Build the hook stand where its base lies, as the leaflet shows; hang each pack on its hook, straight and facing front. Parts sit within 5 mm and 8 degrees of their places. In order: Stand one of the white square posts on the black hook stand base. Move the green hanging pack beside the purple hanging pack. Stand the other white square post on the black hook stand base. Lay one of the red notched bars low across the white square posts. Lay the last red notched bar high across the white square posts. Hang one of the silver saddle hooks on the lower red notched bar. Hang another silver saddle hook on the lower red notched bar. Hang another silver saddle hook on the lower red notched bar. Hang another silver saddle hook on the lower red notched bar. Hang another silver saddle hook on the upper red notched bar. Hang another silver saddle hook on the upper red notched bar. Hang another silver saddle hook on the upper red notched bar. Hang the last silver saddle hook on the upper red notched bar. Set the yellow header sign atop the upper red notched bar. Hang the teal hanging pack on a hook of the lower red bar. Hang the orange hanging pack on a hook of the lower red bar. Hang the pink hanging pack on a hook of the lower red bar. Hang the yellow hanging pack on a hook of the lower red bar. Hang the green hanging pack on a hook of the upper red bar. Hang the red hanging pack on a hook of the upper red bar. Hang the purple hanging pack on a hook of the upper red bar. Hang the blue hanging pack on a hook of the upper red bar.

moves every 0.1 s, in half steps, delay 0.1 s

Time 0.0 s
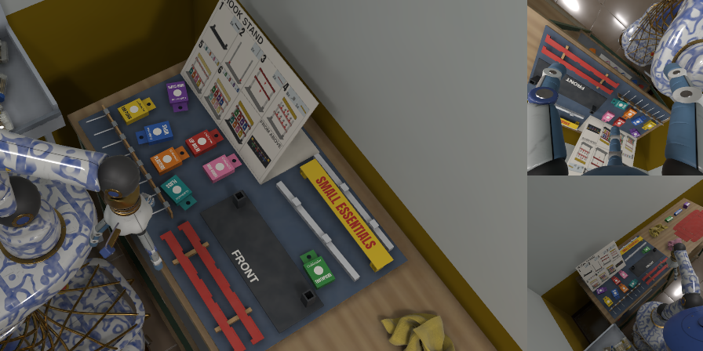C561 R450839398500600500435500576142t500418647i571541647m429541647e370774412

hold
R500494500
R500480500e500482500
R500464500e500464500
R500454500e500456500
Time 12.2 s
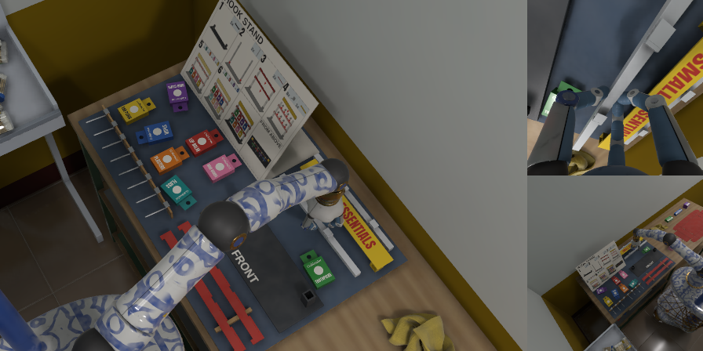C561 R556901439503600502583496556009t500483645i505508641m495508641e496809391

R488430494523528477500
R479428493530534474500
R471428495538538473500
R462430497543540474500
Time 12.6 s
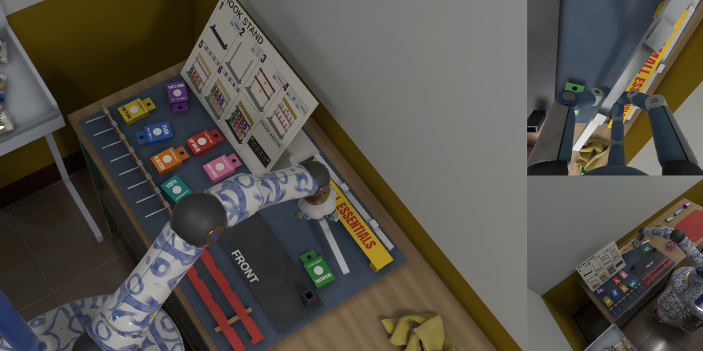C561 R553886439522596519590473534009t500483645i505508641m495508641e485789385

R454434500547540476500
R447438503551538478500
R441442505554538481500
R433448509556538484500
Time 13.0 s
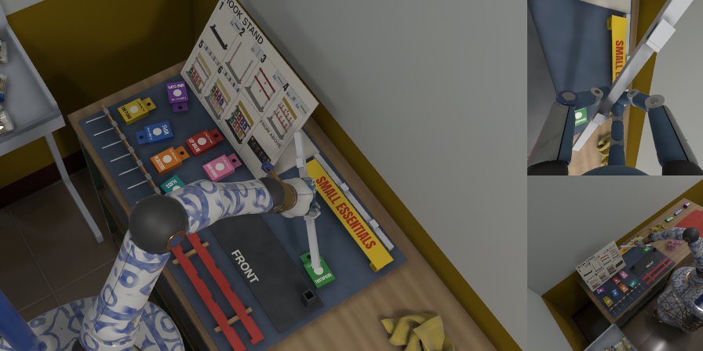C561 R544872440546578542588452493009t500483645i505508641m495508641e469772374

R427454517557536486500
R423458522559536485500
R418462525560534486500
R415470528561528488500
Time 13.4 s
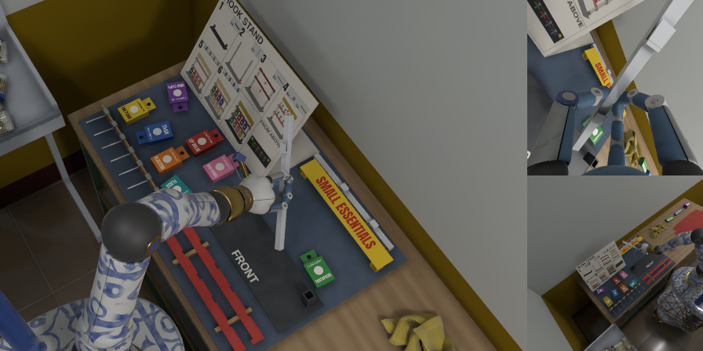C561 R528862444567551554575456450009t500483645i505508641m494508641e459766368

R415476531561526488500
R421484531561522488500
R429494530561516488500
R447502523554510488500
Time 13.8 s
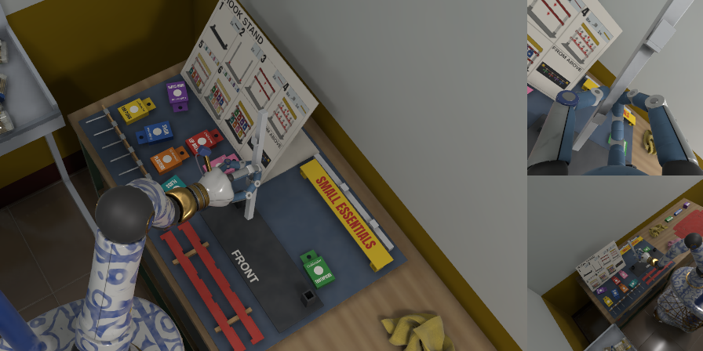C561 R511856450579520557561480423009t500483645i504508641m494508641e456770377

R465506517543506490500
R483506511525504493500
R494504505510502497500
R498500501504500499500
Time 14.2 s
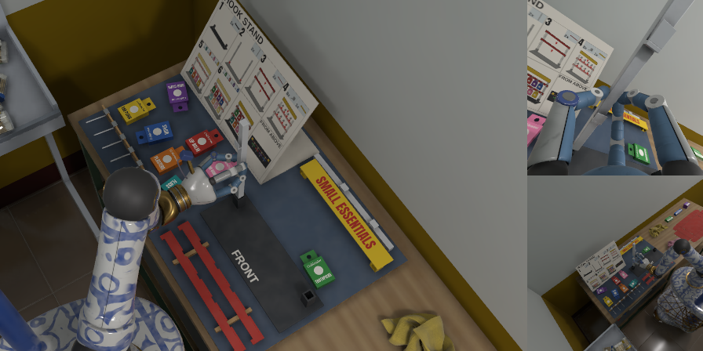C561 R505857453583500556556498417009t500483645i504508641m494508641e456779391

hold
hold
hold
hold
R500508503
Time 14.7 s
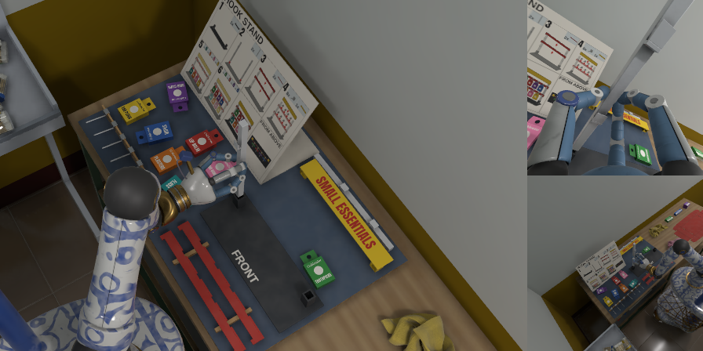C561 R504857453583499556556499417009t500483645i504508641m494508641e456780392

R501514504500498497500
R499516506
R500514503
R500514503
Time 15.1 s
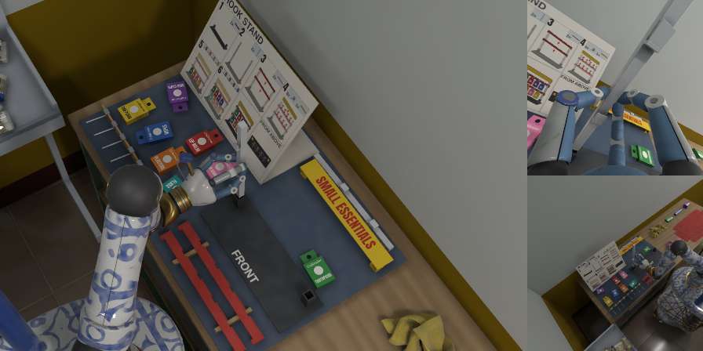C561 R504860454582498557557498418009t500483645i504508641m494508641e456783395

R501514502
R500514500
R499512498
hold
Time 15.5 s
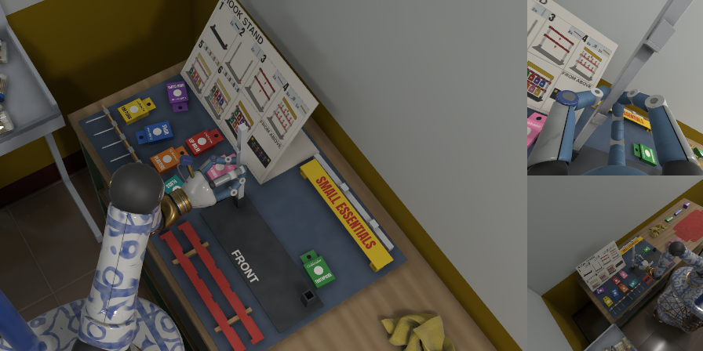C561 R504863454582498557557498418009t500483645i504508641m494508641e457785397

R500502500
hold
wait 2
R502522499
R500544497
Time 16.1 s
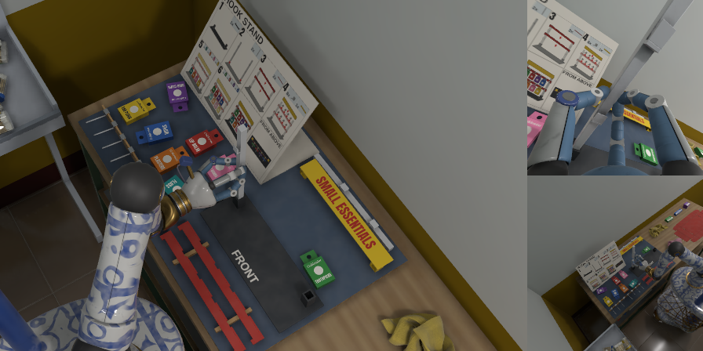C561 R504864454582498557557498418009t500483645i504508641m494508641e457786398

R500546500
R500534500t500523487i480484482m520485483
R500516497t500508496i492494495m507494495
Rt500499500i500500501m500500501
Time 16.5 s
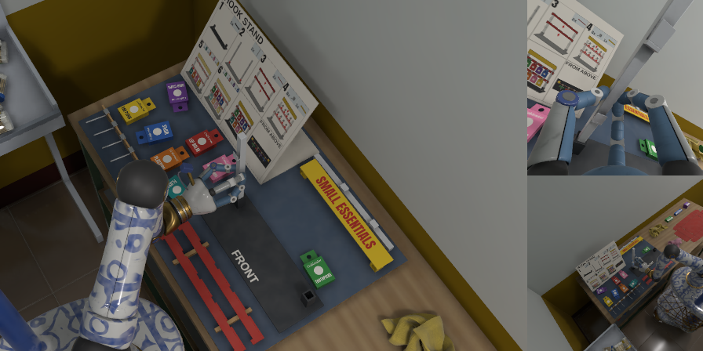C561 R504872454582498557557498418009t500483645i504509641m494508641e459794404

R500502500498502501500t500499500i501501500m499501500
R500502500t500499500i501501500m499501500
R500500500t500499499i501501499m499501499
Rt500498499i502501499m498501499
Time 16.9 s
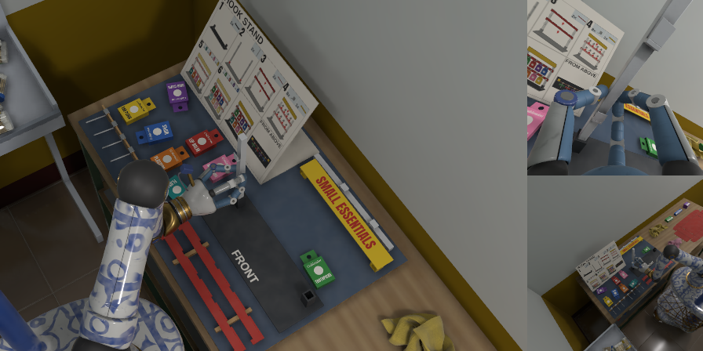C561 R504873454583499556556498417014t500480645i507510643m492510642e459794404

hold
hold
Rt500499501i506502502m495501502
Ri509502504m492501504
Rt500498502i510501504m491501505
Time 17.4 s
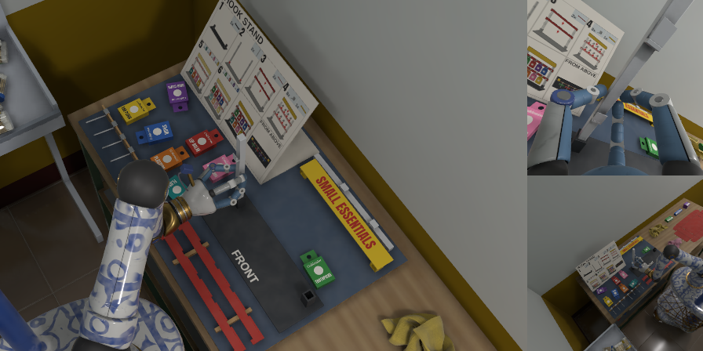C561 R504873454583499556556498417020t500477645i510511642m489511642e459794404

Ri508501503m492501503
Ri506500502m495501502
Rt500499500m496501501
hold
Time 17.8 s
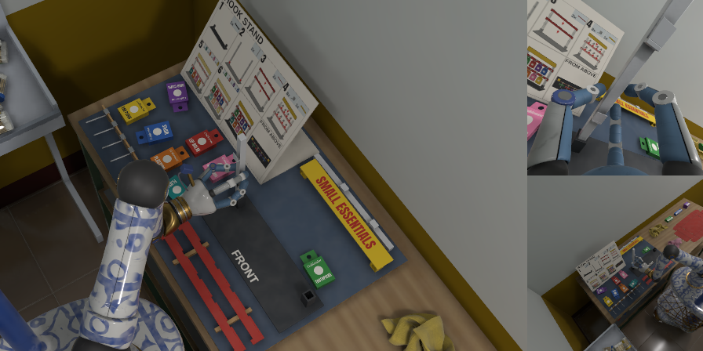C561 R504873454583499556556498417031t500476647i520512646m480512646e459794404

hold
hold
hold
hold
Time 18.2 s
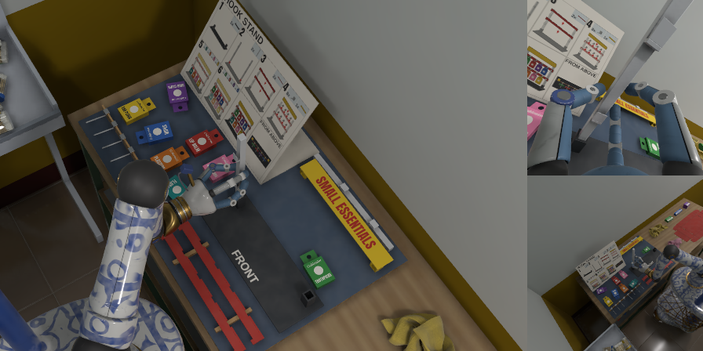C561 R504873454583499556556498417033t500475646i521512647m479512646e459794404

hold
hold
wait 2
R483500488
R467500477
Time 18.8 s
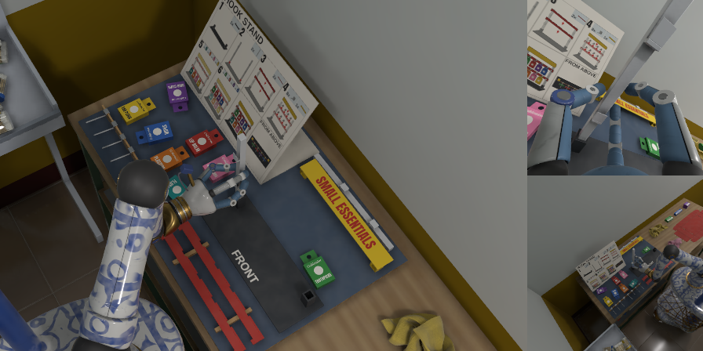C561 R504873454583499556556498417033t500475646i521512647m479512646e459794404

R462500471
R468500469500502500500t500497500i503502500m497501500
R486502463494508505500t500491500i508505500m492504500
R507504457487514510500t500486500i512507500m488507500
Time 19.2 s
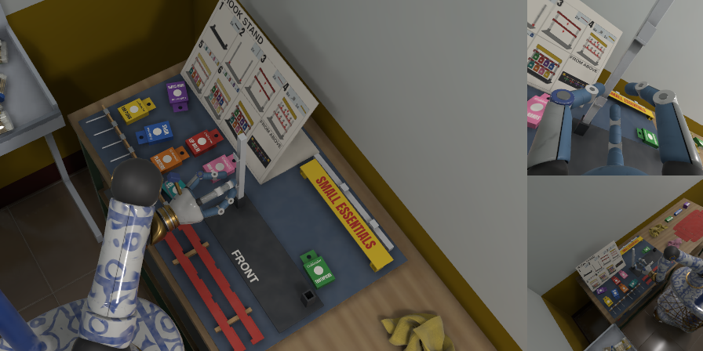C561 R497873448583500556556498417036t500474646i522513647m477513646e456793404

R537506443478520517500t500486500i513507500m487508500
R564510432467524523500
R582514426461522528500m495503500
R589518426461518531500
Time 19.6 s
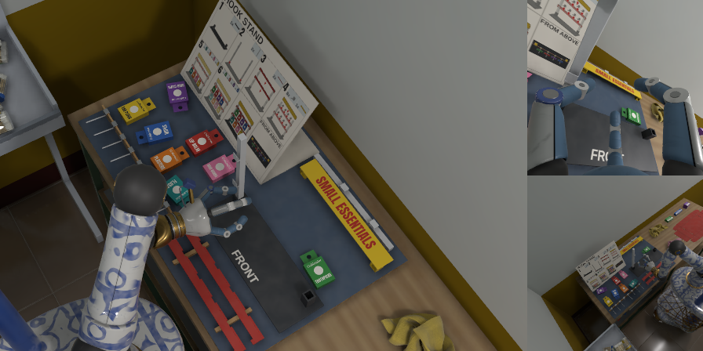C561 R507876435589521541544488411066t500459646i535520647m464521646e459785396

R591522424463512534500
R588522424464504535500
R583522425464494535500
R577524427467488536500
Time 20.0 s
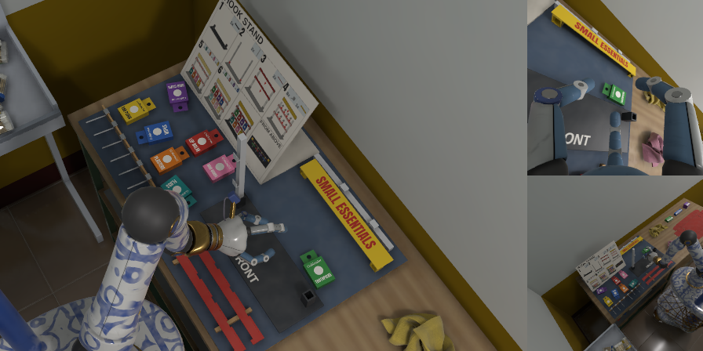C561 R525881418582550526543474414068t500458646i536521647m464521646e466774379

R568524432470484533500
R557520443477484528500
R533512464486490518500
R510504487496496508500
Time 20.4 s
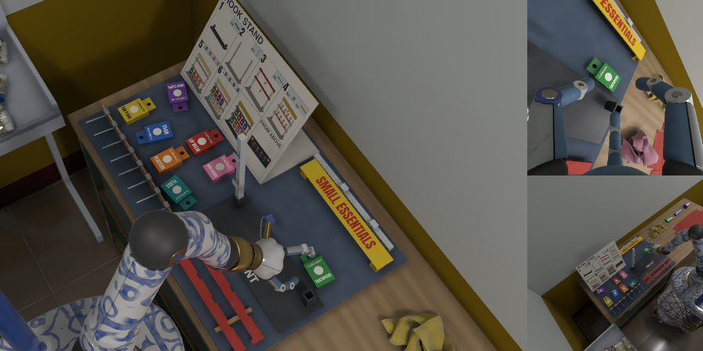C561 R539886404567571522558468425068t500458646i536521647m464521646e470769366

hold
hold
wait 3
R501500502
hold
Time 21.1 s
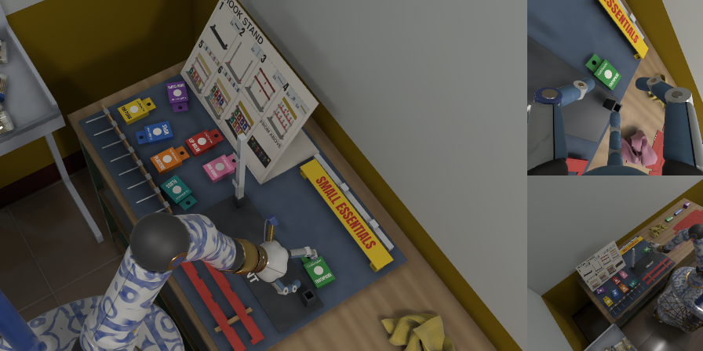C561 R539886404565572522560469426068t500458646i536521647m464521646e471769365

hold
hold
B502504500
B507514500
B514528499
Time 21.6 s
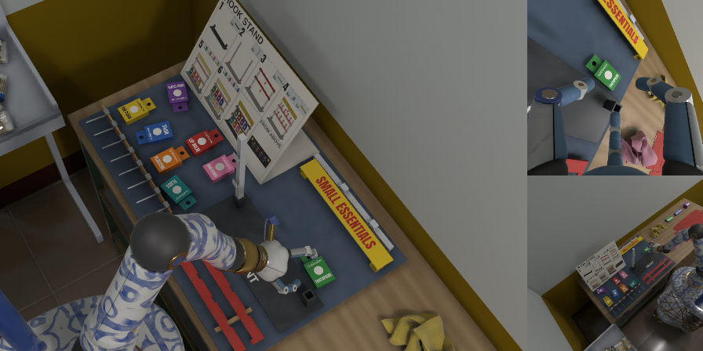C561 R539886405565572523560469426068t500458646i536521647m464521646e471769365

R498502504 B520540499
B524548499
B525549499
B523544499
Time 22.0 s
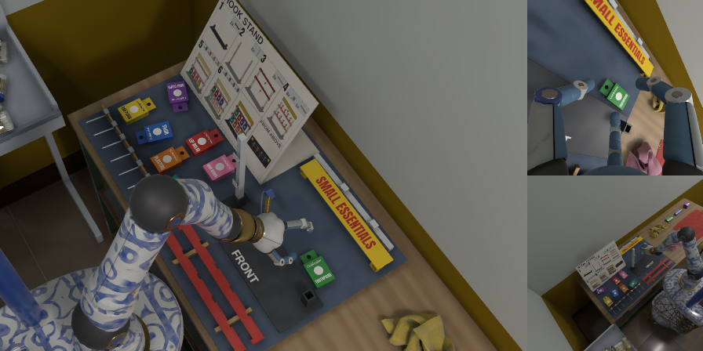C561 R537887424565572522560469426068t500458646i536521647m464521646e469769382

B518535499
B510521499
hold
hold
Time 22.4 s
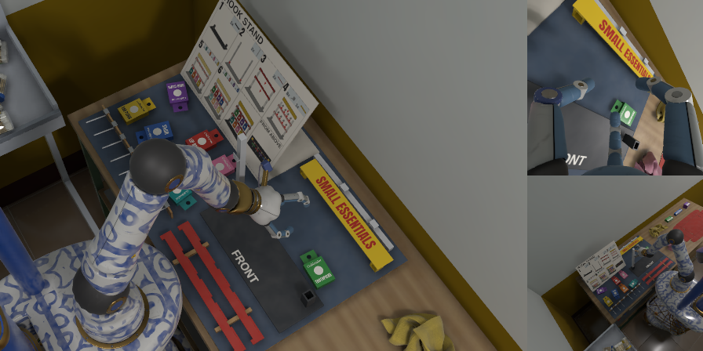C561 R536887439565572522559469426068t500458646i536521647m464521646e468769399

hold
R500500503
hold
hold
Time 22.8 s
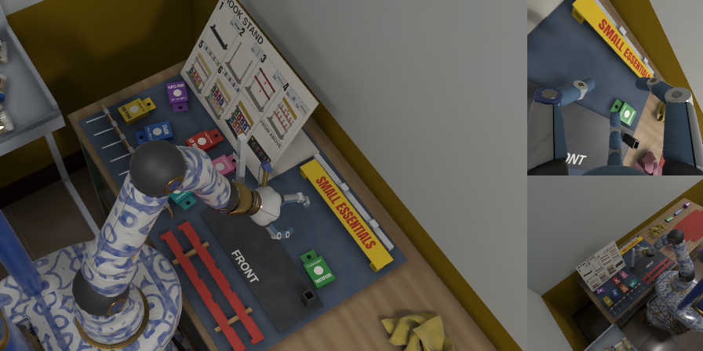C561 R536887438565572522559469426068t500458646i536521647m464521646e468769399

R521508481490488510500
R540516461480474523500
R553524444475464532500
R554528435471458535500
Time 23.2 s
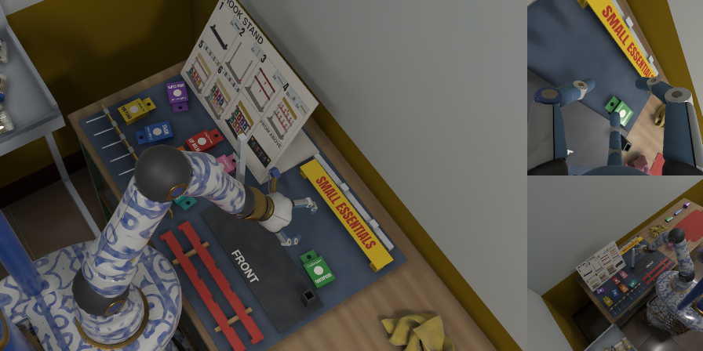C561 R541889432555581522571469437068t500458646i536521647m464521646e470769397

R553530431470454536500
R552530429470452539500
R545528437471452538500
R535526447471456535500
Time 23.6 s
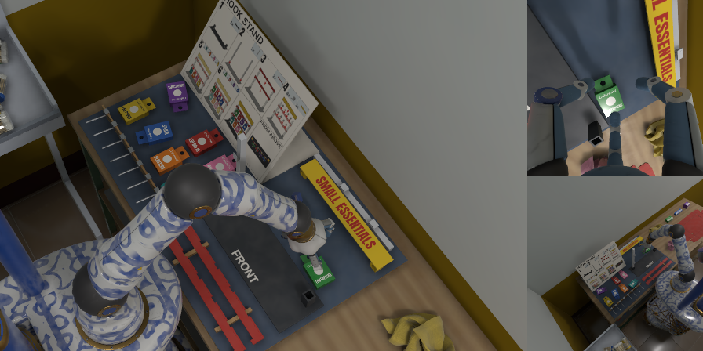C561 R551896417524596516594481471068t500458646i536521647m464521646e482774391

R523520462475462532500
R514514476480470526500
R506508488489484516500
R500502497
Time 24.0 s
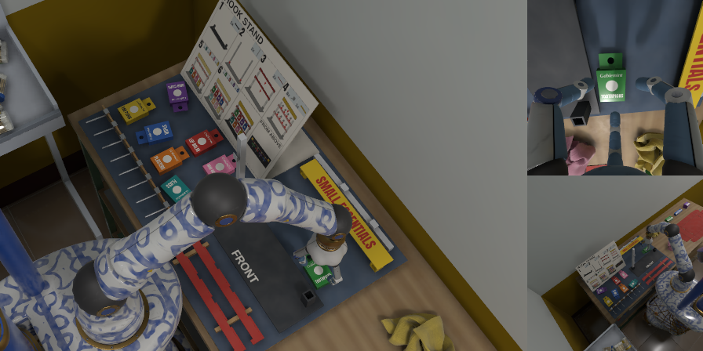C561 R555900410500600502600500498068t500458646i536521647m464521646e494784392

R500498500498500501500
hold
hold
hold
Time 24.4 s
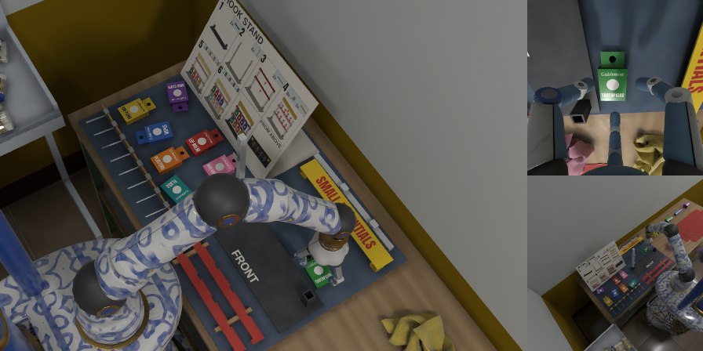C561 R555900409499600501600501499068t500458646i536521647m464521646e495786393

R498522497
R499540496
R501540494499500498500
R500524497
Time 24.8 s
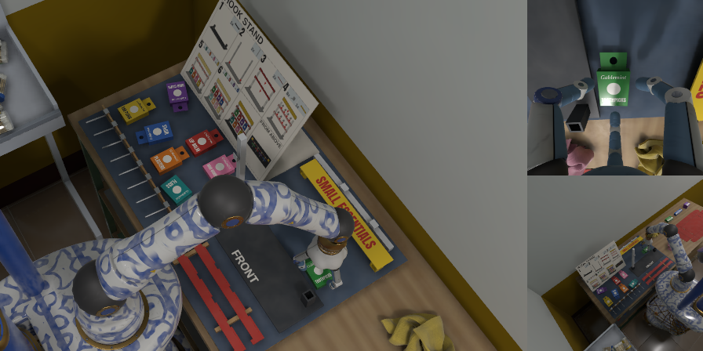C561 R555905409499600501600501498068t500458646i536521647m464521646e497788393

R497518500
R501516502
R503512500
R506506501
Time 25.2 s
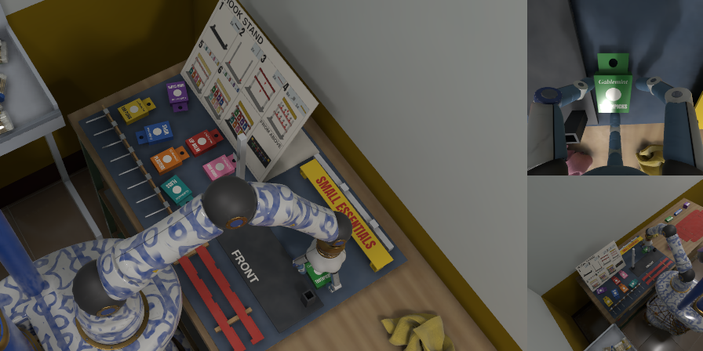C561 R555909409500600501600500499068t500458646i536521647m464521646e499790394

R506506501
R507508502
hold
R503508500t500503501
